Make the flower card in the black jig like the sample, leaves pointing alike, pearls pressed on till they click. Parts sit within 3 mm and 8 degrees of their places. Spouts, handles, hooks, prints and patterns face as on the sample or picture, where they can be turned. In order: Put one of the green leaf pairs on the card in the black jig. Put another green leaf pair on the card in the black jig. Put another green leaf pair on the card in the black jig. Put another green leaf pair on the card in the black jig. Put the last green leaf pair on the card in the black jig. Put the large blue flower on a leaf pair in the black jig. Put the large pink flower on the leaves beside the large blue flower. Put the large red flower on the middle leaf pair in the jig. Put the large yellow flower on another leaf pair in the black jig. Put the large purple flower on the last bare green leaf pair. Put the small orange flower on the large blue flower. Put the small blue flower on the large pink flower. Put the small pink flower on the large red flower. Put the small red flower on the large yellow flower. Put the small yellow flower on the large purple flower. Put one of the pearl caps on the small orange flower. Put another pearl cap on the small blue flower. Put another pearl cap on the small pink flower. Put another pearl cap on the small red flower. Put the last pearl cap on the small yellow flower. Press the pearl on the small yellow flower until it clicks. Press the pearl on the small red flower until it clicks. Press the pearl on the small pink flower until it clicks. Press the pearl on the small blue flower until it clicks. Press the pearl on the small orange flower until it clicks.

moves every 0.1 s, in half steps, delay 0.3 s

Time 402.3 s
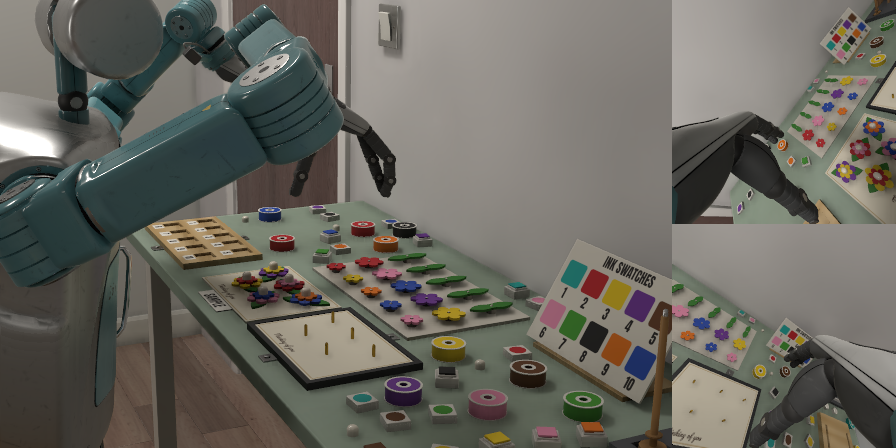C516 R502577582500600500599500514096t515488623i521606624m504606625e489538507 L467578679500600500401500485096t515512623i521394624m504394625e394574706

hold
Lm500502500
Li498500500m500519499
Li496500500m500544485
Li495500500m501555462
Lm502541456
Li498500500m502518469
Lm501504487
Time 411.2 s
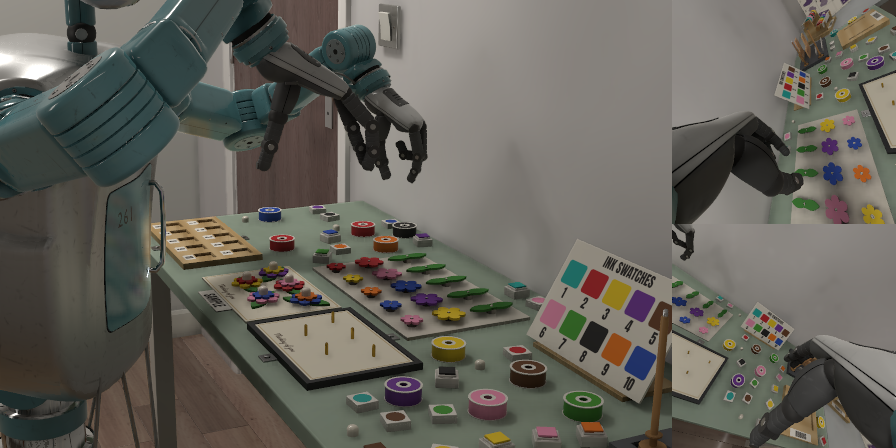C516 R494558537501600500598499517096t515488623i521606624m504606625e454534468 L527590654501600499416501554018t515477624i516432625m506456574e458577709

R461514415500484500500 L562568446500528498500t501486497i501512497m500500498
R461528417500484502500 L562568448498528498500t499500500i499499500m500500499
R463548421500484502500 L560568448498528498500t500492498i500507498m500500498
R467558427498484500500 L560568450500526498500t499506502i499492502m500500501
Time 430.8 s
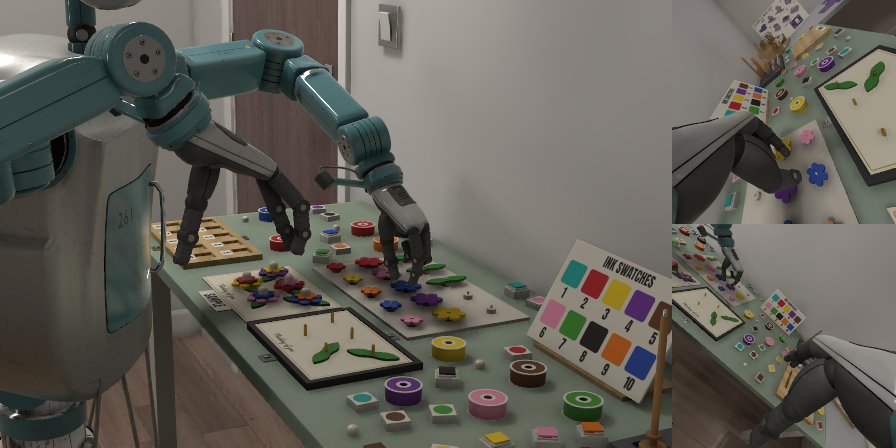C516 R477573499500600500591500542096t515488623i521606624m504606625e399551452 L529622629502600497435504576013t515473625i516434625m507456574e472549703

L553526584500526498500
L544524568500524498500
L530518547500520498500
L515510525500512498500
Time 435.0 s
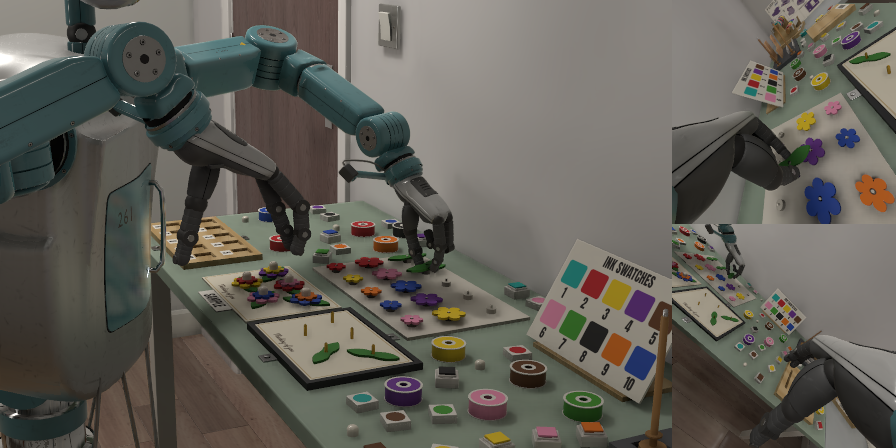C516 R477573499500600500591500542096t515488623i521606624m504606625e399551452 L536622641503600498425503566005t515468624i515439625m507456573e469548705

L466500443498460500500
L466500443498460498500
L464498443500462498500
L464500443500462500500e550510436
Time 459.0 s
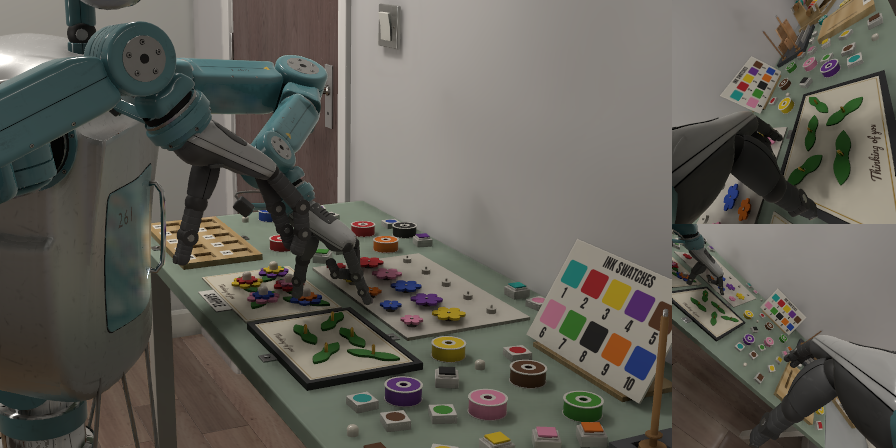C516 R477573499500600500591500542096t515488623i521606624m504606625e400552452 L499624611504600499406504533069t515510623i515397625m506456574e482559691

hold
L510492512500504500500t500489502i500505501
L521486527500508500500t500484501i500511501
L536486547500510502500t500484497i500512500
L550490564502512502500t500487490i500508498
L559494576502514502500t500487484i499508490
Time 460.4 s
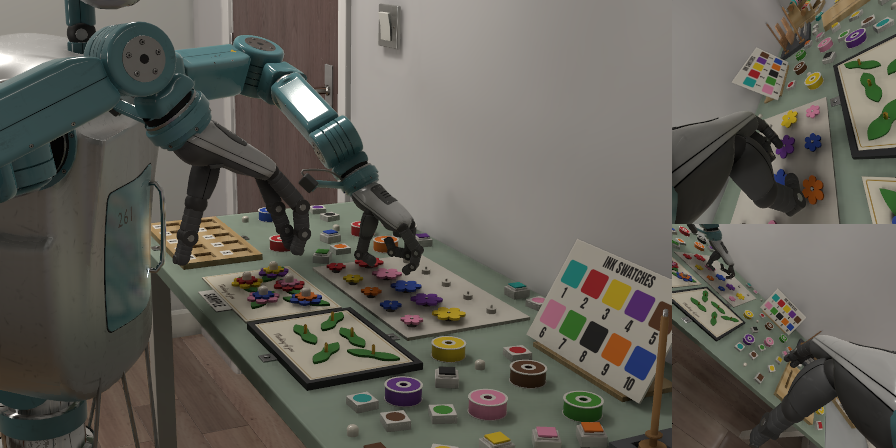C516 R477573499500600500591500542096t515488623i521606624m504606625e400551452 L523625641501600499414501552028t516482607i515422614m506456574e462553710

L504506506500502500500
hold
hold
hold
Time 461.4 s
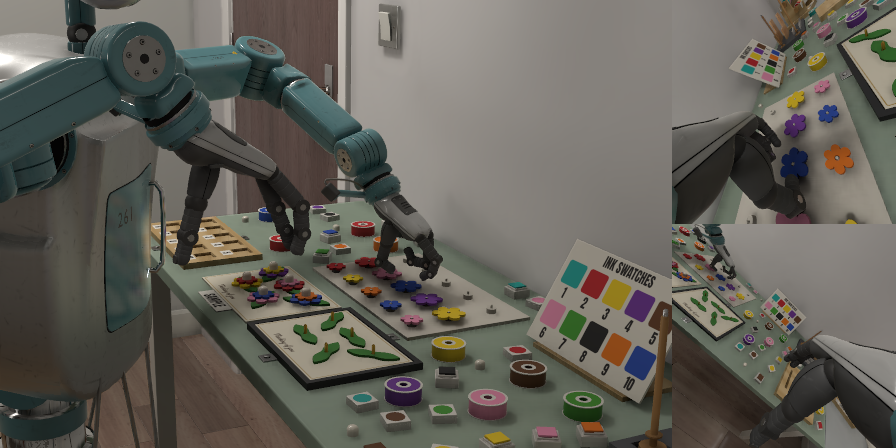C516 R477573499500600500591500542096t515488623i521606624m504606625e400551452 L529631649500600500418501558031t515484607i516421608m506456575e463553710

L500510500
L500518498502500500500
L500522498
L500520498
L500514500
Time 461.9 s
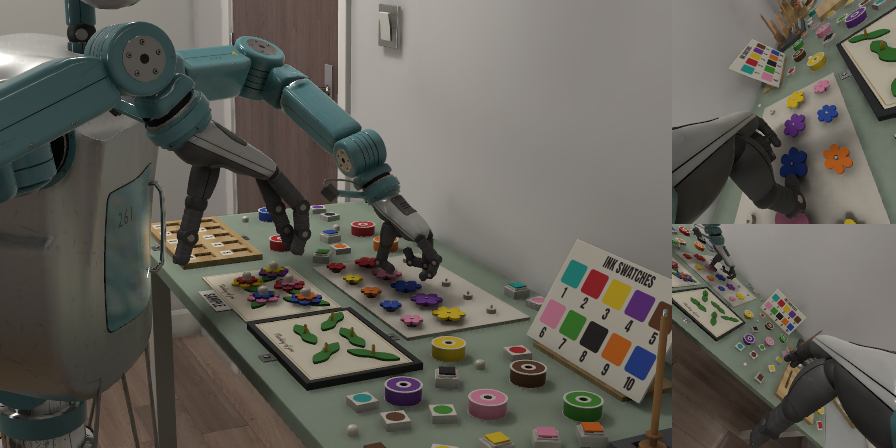C516 R477573499500600500591500542096t515488623i521606624m504606625e400551452 L529632649500600500418501558031t515484607i516421608m506456575e463554710

L502508500
hold
L500502500
hold
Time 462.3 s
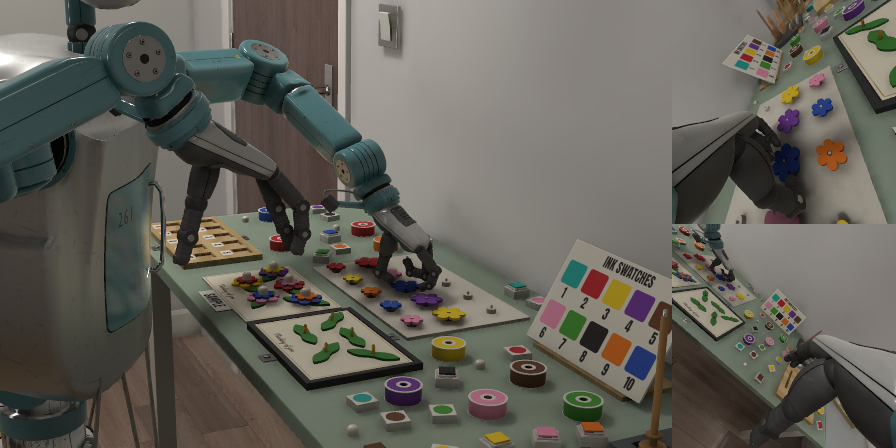C516 R477573499500600500591500542096t515488623i521606624m504606625e400551452 L529636649500600500418500558031t515484607i516421608m506456575e464555709

Lt501496499i501505499
hold
hold
Lt501496500i501505501
Li500505501
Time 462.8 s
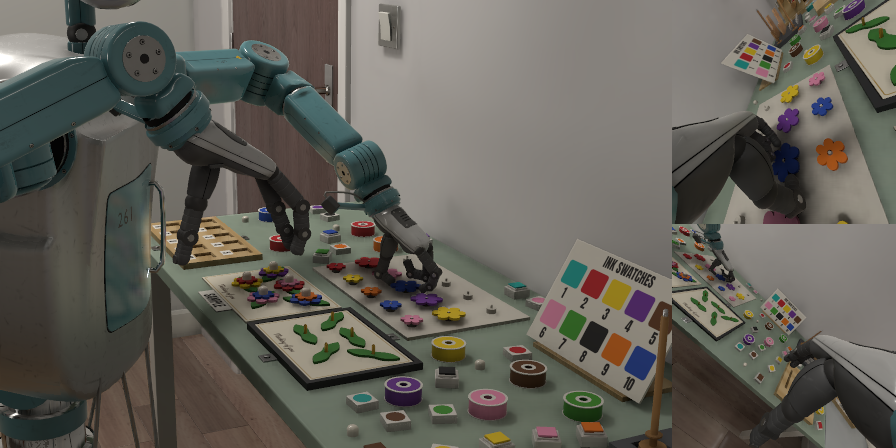C516 R477573499500600500591500542096t515488623i521606624m504606625e400551452 L529637649500600500418500558029t516484607i516422608m506456575e464555709

Lt500498500i500502500
Lt500501499i500500499m500500499
Lm500500498
Li500501499m500500497
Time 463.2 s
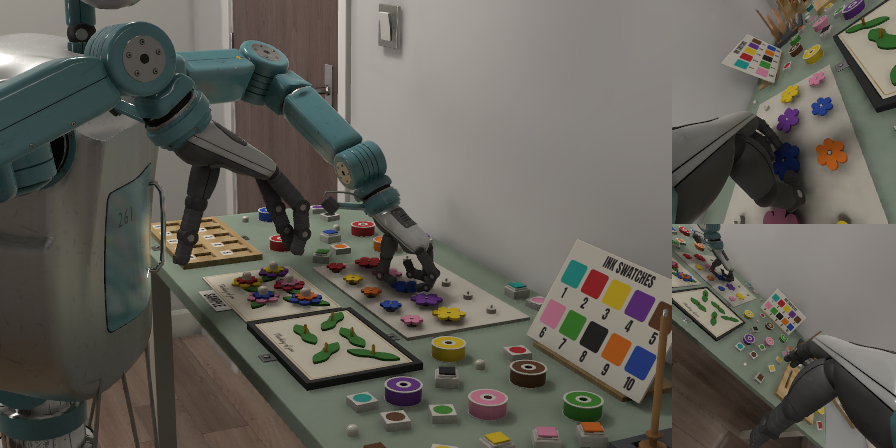C516 R477573499500600500591500542096t515488623i521606624m504606625e400551452 L529637649500600500418500558022t517480607i517428608m506456575e464555709

L500498500t500499500i500501500
L500496500
L500494500
L500490500i500502500
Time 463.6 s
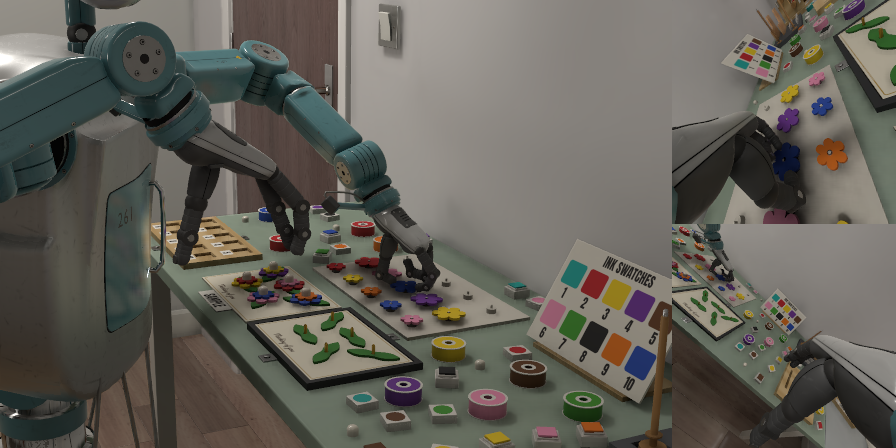C516 R477573499500600500591500542096t515488623i521606624m504606625e400551452 L529637649500600500418500558023t517481606i517428607m506456573e464555709

L500484500e498486502
L498470492500504500500
L495450478500508502500
L490440456500512502500
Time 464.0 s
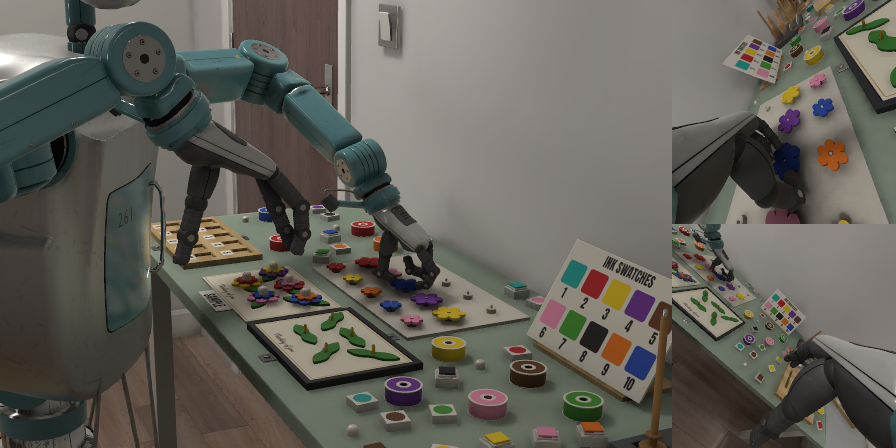C516 R477573499500600500591500542096t515488623i521606624m504606625e400551452 L529635649500600501418500558023t517480606i517428608m506456572e464555709

L484446429500516500500
L481462409500520500500
L479480399500520500500e549484460
L478492397500520500500e556488450
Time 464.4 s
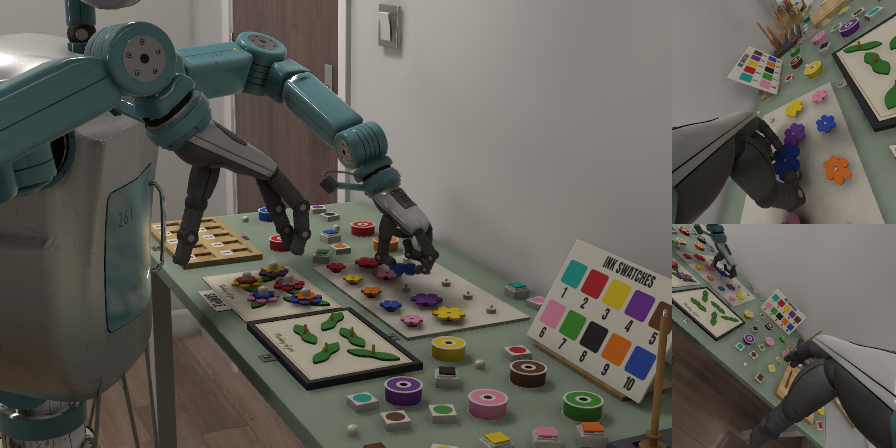C516 R477573500500600500591500542096t515488623i521606624m504606625e400551452 L528626645500600500421500562022t517480606i517428608m506456572e464551709

L478498397500520500500e554494448
L478500395498520500500e554500440
L478500395498520500500e552500436
L476506397500520500500e553504426
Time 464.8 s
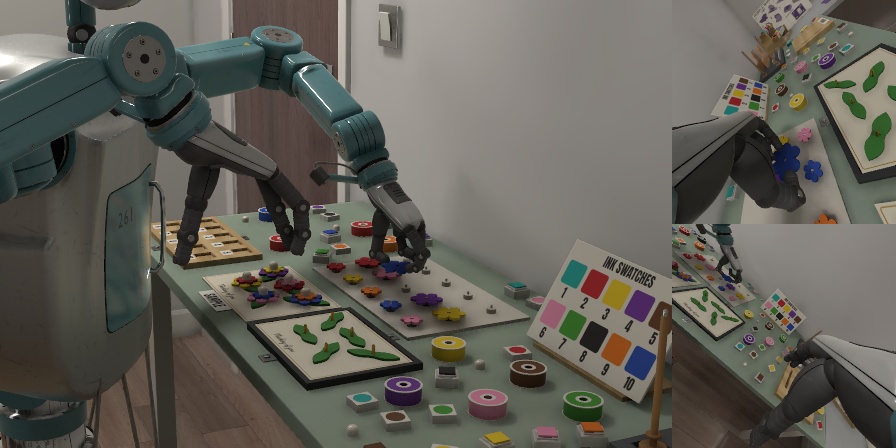C516 R477573499500600500591500542096t515488623i521606624m504606625e400552452 L524621625500600501431499572022t517480606i517428608m506456572e474548701

L478514397500520500500e549510424
L479526399500520500500e545518419
L479538403498520500500e539528419
L483540419498518500500
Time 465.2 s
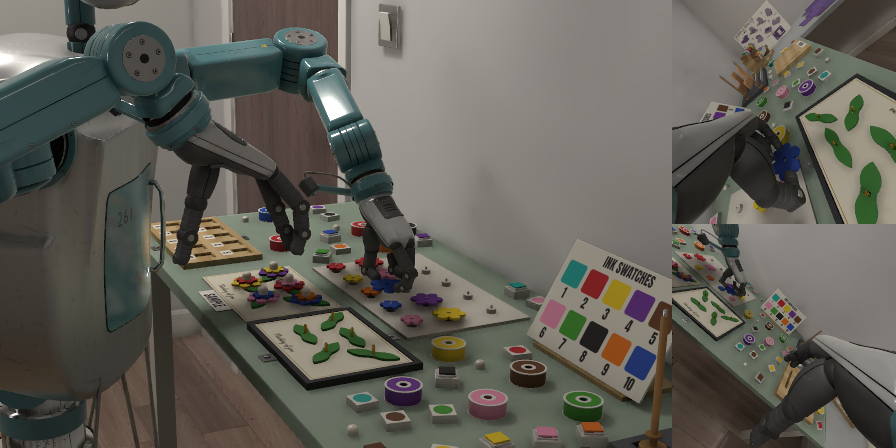C516 R477573499500600500591500542096t515488623i521606624m504606625e400551452 L519621603500600501442499582022t517480606i517428608m506456572e485548688

L486532443498516500500
L491518468500510500500
L496508488500504500500
hold
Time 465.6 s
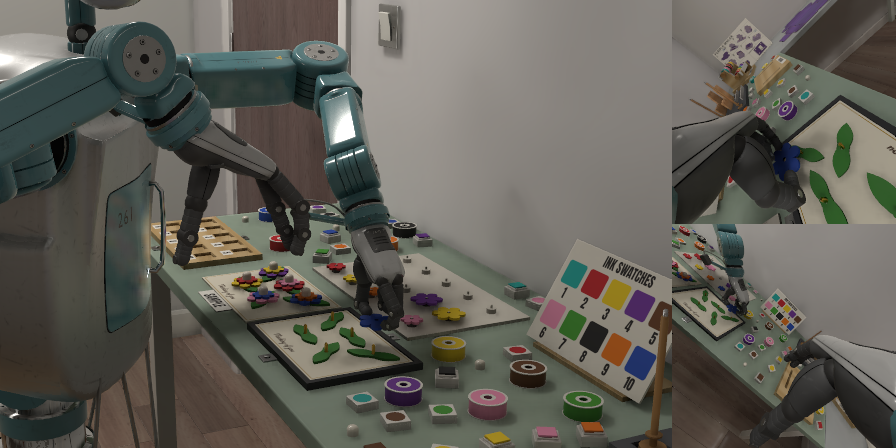C516 R477573499500600500591500542096t515488623i521606624m504606625e400551452 L515628583500600501454499589022t517480606i517428608m506456572e493552671

hold
hold
L500500500
hold
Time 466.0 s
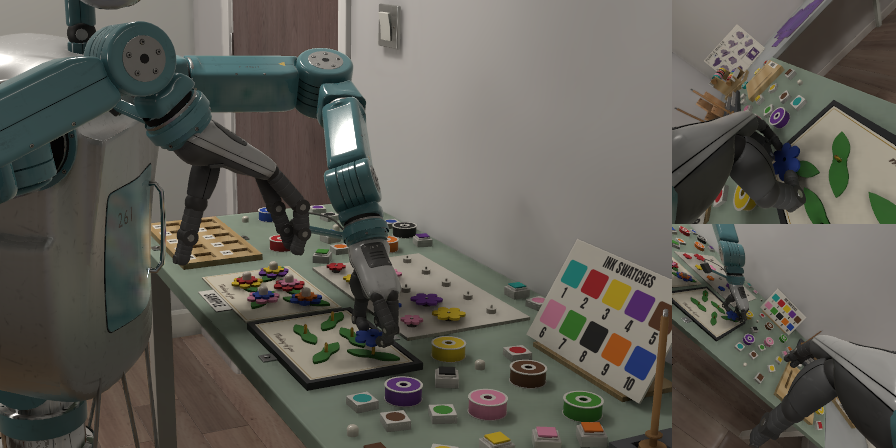C516 R477573499500600500591500542096t515488623i521606624m504606625e400551452 L514631579500600501458499591022t517480606i517428608m506456572e495554667

L500504500500502500500
L502508500498504500500
L502514502
L502516502
L500516500
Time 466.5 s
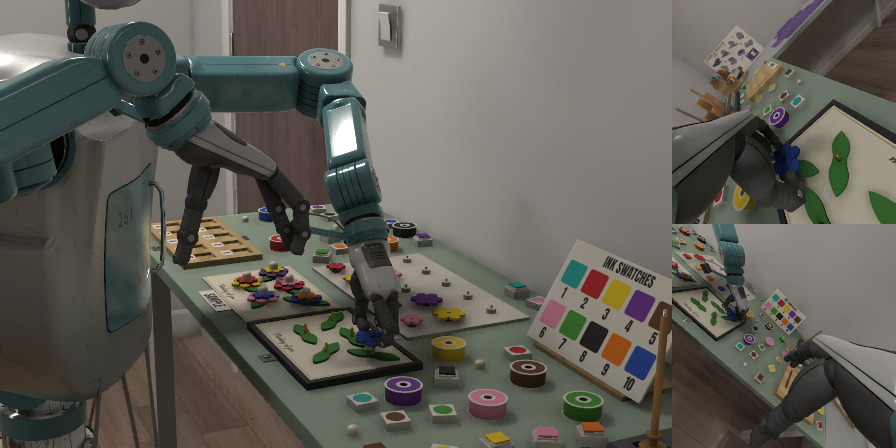C516 R477573499500600500591500542096t515488623i521606624m504606625e400551452 L514631579500600500459500591022t517480606i517428608m506456572e494554667

L500516500
L500512500i500501500
L500508500i500501500
Lt500501500i500499500
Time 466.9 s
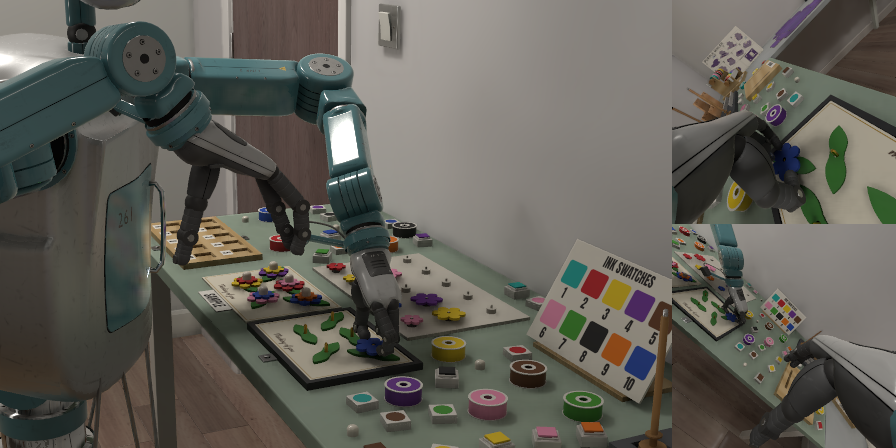C516 R477573499500600500591500542096t515488623i521606624m504606625e400551452 L514634579500600500460500592022t517480606i517428608m506456572e494556667

Lt500502500i500498500
Lt499503500i500497500
Lt499505501i499494499m500500501
Lt499503501i499495500
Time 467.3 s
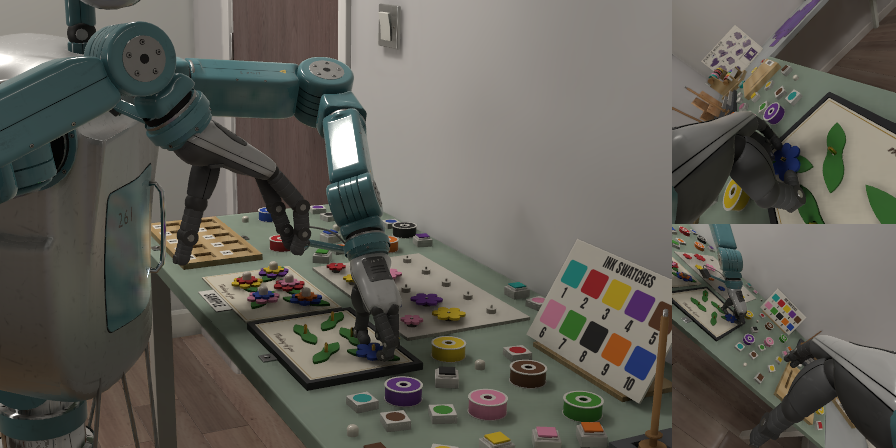C516 R477573499500600500591500542096t515488623i521606624m504606625e400551452 L514636579500600500460500592023t517480606i517428608m506456572e494558667

Lm500500502
hold
L500494500
L500488500m500500501
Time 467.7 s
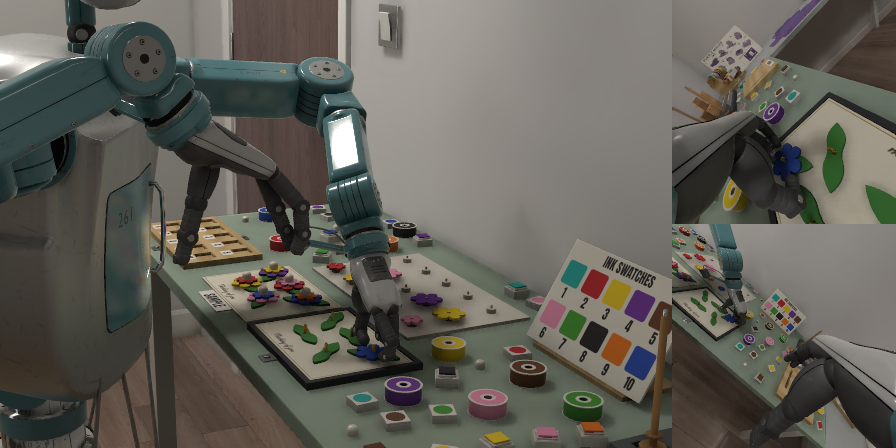C516 R477573499500600500591500542096t515488623i521606624m504606625e400551452 L514636579500600500460500592031t516485607i516422608m506456573e494558667

L500482500
L502476502
L501462516500496500500
L503452534500490500500e489462536
L506452562500486500500
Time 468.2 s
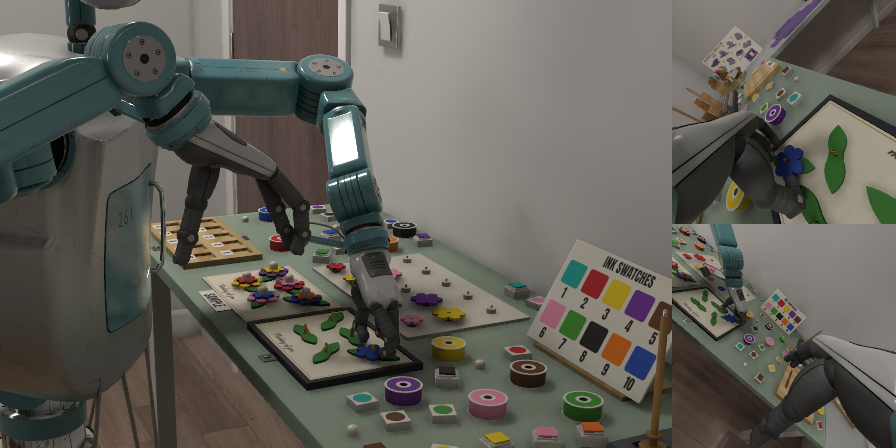C516 R477573499500600500591500542096t515488623i521606624m504606625e400551452 L514634579500600500460500592031t516485607i516422608m506456574e494556667

L507462584500484500500
L509478600500482500500
L510490608502482502500
L510496610502482502500e443490582
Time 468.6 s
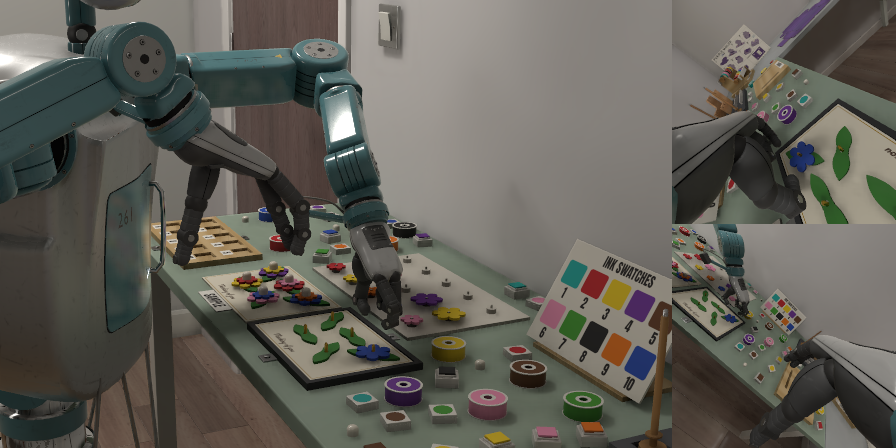C516 R477573499500600500591500542096t515488623i521606624m504606625e400552452 L515625586500600500455500589031t516485607i516422608m506456574e492550675

L510500610500482500500e439492576
L510500610500482500500
L510502610502482500500
L510500608502482500500
